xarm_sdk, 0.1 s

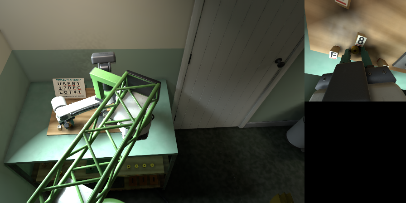R 379 500 36, 1 0 -100, 85 -52 0, 34. Base. Camera -98 -224 1266, 57 21 -79, 41 -91 6
arm.set_servo_cartesian([379.5, 499.6, 36.4, 179.7, -0.2, 58.6])
arm.set_gripper_position(310)
base.move(0.0, 0.0, 0.0)

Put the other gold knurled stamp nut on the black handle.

arm.set_servo_cartesian([379.6, 499.7, 34.0, 179.8, -0.2, 58.6])
